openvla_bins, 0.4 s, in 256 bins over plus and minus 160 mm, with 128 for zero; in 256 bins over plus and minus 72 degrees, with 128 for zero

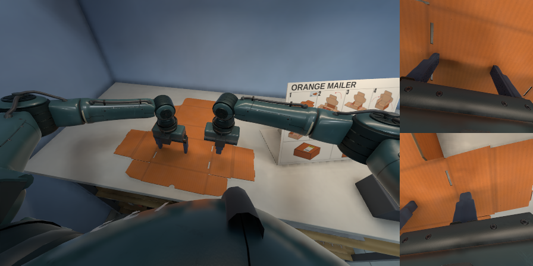R 73 67 569, 0 68 74, 98 16 -14, 0. L -111 61 614, 0 67 74, 98 16 -15, 100. Base. Camera 508, 0 -68 -74

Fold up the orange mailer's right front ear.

153 192 82 128 129 127 0 128 128 128 128 128 128 232 128 128 128
